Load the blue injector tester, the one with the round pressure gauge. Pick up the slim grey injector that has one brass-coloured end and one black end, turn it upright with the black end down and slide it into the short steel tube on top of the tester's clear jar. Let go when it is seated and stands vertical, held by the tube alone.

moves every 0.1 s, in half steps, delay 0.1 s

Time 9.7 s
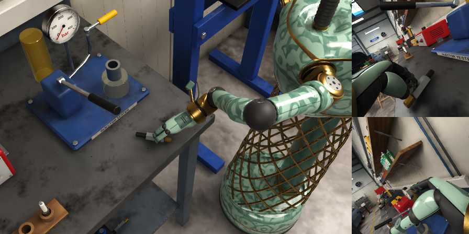C555 R505661493475508404403491524080t513490603i518589604m503590605e580681559 L494747408449586499561537570000t516456598i520450605m505451604e551687385

L503484499t497525506i501489500m500488501
L504480501499492497500t497529506i500484501m500484501
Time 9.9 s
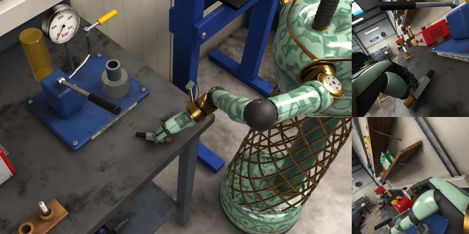C555 R505661493475508404403491524080t513490603i518589604m503590605e580681559 L493746408450586499561536570000t515458599i520450605m505450604e552686385

L507480505497484497500t498526503
L506486507496476494500t498523502i499492500m500492500
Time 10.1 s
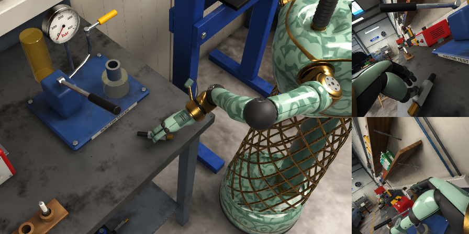C555 R504661493475508404403491524080t513490603i518589604m503590605e580681559 L493744408450587498560536572017t514471603i521442605m505441605e552685385

L506492507494468493500t499519500m500497500
L506498507494464493500t499514500
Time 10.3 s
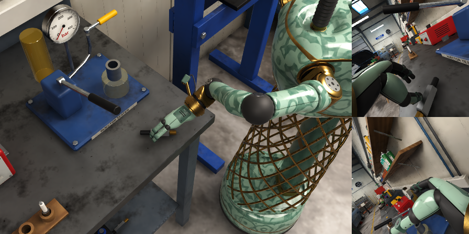C555 R504661493475508404403491525080t513490603i518589604m503590605e580681559 L494742408453588492554536576037t513484604i520435606m505435605e550684389

L503504508495464492500
L502508505495464492500
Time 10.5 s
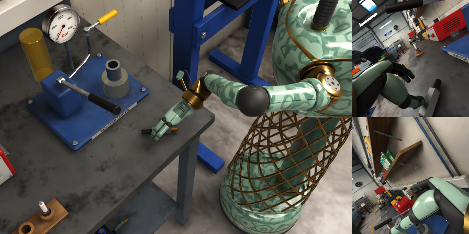C555 R505661493475508404403491525080t513490603i518589604m503590605e580681559 L494742409456589484544537582044t513490604i520434605m505434605e548684394

L502512505495466492500
L502516505494472493500
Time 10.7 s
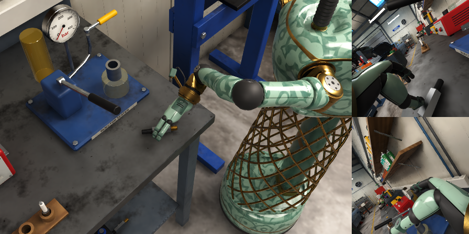C555 R505661493475508404403491524080t513490603i518589604m503590605e580681559 L495742409462590477534537587043t512490604i520434605m505434605e546685399

L502520505496476494500t501509500e487516546
L499520502497482497500
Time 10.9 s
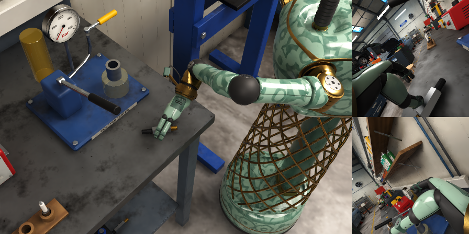C555 R505661494475508404403491524080t513490603i518589604m503590605e580681559 L495742410467590471525538589040t512487604i520434605m505434605e544687404

L497520497497490497500t501513501
L498518495t501515501
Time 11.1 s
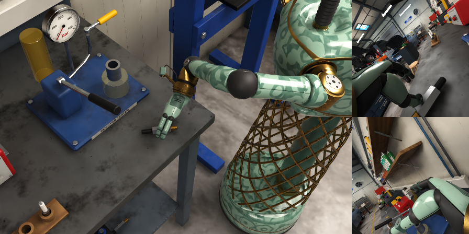C555 R505661494475508404403491524080t513490603i518589604m503590605e580680559 L496742411471590468519539590037t512483603i520434605m505434605e543687408

Lt501517501
L496518494t501518501
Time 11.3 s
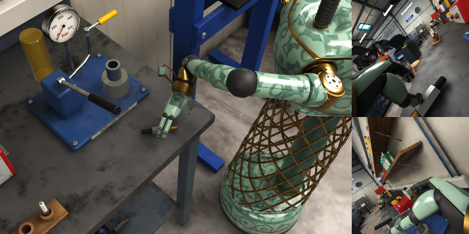C555 R505661494475508404403491525080t513490603i518589604m503590605e580680559 L496743411472590467518539590036t513483603i520434605m505434605e543688408

Lt501519501
L496516494t501520501
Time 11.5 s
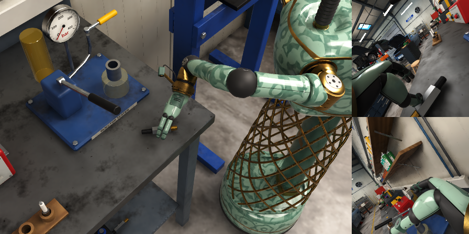C555 R505661494475508404403491524080t513490603i518589604m503590605e580680559 L496743411472590467518539591037t513483603i520434605m505434605e543688408

L498504495t500521501e501494509
L500492494t500521500e505480510
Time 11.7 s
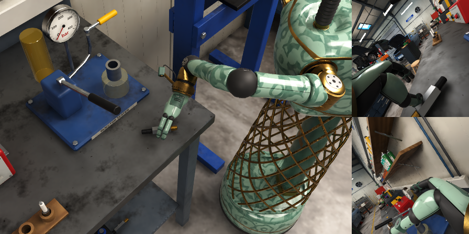C555 R505661493475508404403491524080t513490603i518589604m503590605e580680559 L496742411472590467518539591038t513484603i520434605m505434605e543688408

L503484499497498501500t500520499e505482510
L507482505499496502500t500514499e502488511
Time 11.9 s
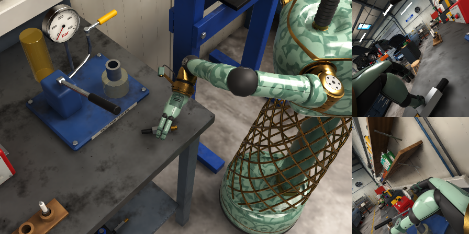C555 R504661493475509404403491524080t513490603i518589604m503590605e580680559 L496741410473590467518538591045t513491605i520434605m505434605e544685409

L510486512500488504500t500504500e501492524
L514492518500480506500t500489501e497502542
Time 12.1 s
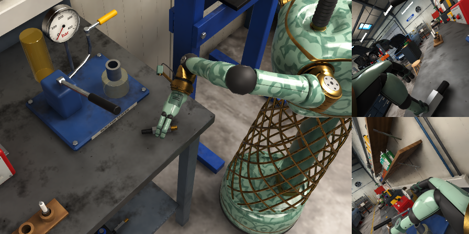C555 R503661493475509404403492525080t513490603i518589604m503590605e580681559 L495740410473590467516539591057t513503604i520434605m505434605e544684409

L515502523501472509500t500485501e495514552
L512512524502470507500t500486500e496524556
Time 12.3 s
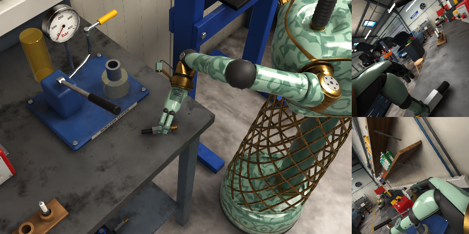C555 R504661494475508404403491525080t513490603i518589604m503590605e580681559 L496739413474590464509539592056t513502605i520434605m505434605e544683414

L509520521502474505500e498528551
L509524516502478505500e497532546
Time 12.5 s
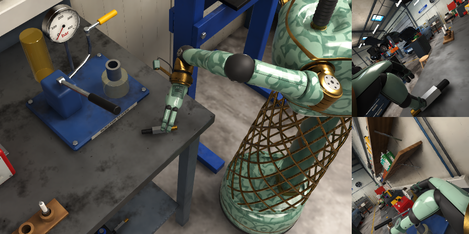C555 R505661494475508404403491524080t513490603i518589604m503590605e580681559 L498740416475589462497539592046t513492605i520434605m505434605e543685420

L506522511500486504500
L507518505501494503500
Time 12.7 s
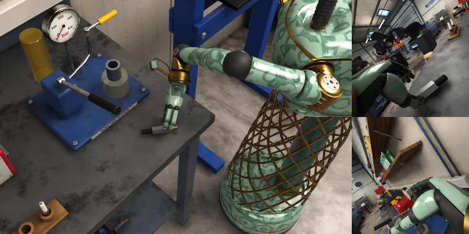C555 R504661494475508404403491524080t513490603i518589604m503590605e580681559 L498743418477589460488538592043t513489605i520434605m505434605e543688424

hold
hold
